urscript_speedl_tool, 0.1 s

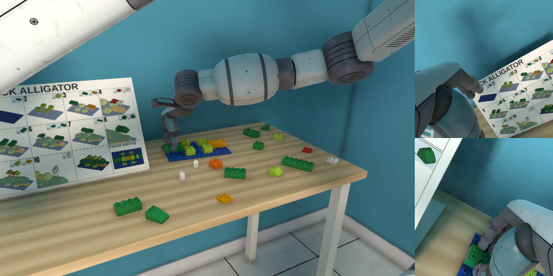R -117 420 1009, -2 100 3, -34 -3 94, 25, tips 21 35 153, 30 81 154, 6 81 154. L -412 66 672, 0 100 0, 53 0 -85, 119, tips 21 14 152, 30 -130 154, 6 -130 154. Base. Camera 1199, 0 37 93, 100 -1 0

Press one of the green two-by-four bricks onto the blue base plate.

speedl(in_tool([-0.004, 0.002, 0.008, 0.00, 0.00, 0.00]), a=5) # right
rq_move(232) # right
set_thumb([0.000, 0.000, 0.000]) # right
set_index([0.000, 0.000, 0.000]) # right
set_middle([0.000, 0.000, 0.000]) # right
speedl(in_tool([0.000, 0.000, 0.000, 0.00, 0.00, 0.00]), a=5) # left
rq_move(0) # left
set_thumb([0.000, 0.000, 0.000]) # left
set_index([0.000, 0.000, 0.000]) # left
set_middle([0.000, 0.000, 0.000]) # left
set_base([0.000, 0.000, 0.00])
